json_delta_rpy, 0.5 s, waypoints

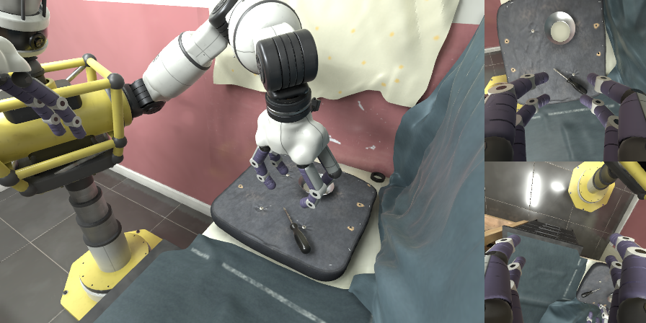R 478 -83 373, 0 1 -100, -58 81 0, 202, tips 29 -117 235, 29 116 235, -29 116 235, -29 -116 235. L 793 408 232, -5 27 -96, 99 14 -1, 87, tips 29 62 235, 29 -51 235, -29 -51 235, -29 51 235. Camera 1106 -32 672, -62 53 -58, 65 76 0

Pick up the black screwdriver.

{"right": {"position": {"x": 0.5, "y": 0.7, "z": -0.3}, "rotation": {"roll": -0.4, "pitch": 0.2, "yaw": 0.0}, "ring": {"ring_x": 0.0, "ring_y": 0.1, "ring_z": 0.0}}, "left": {"position": {"x": 20.4, "y": 2.5, "z": -50.7}, "rotation": {"roll": 6.1, "pitch": 0.7, "yaw": 34.0}, "grip": 0.25, "thumb": {"thumb_x": 0.0, "thumb_y": -24.7, "thumb_z": 0.1}, "index": {"index_x": 0.0, "index_y": 13.7, "index_z": 0.0}, "middle": {"middle_x": 0.0, "middle_y": 13.7, "middle_z": 0.0}, "ring": {"ring_x": 0.0, "ring_y": -12.6, "ring_z": 0.0}}}
